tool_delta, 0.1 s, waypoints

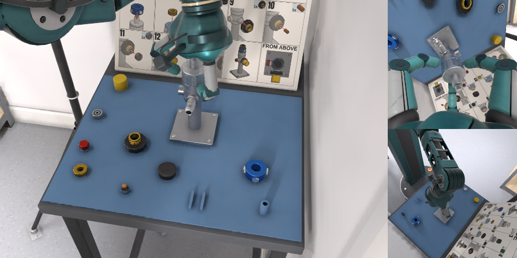R -2 475 560, -10 97 22, -35 -24 90, 51, tips 0 -35 138, 29 17 138, -29 17 138. Base. Camera 613, 0 74 67, 100 1 0

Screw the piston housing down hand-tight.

R501500500501522410501t500500499i500500501m500501500 B500500500
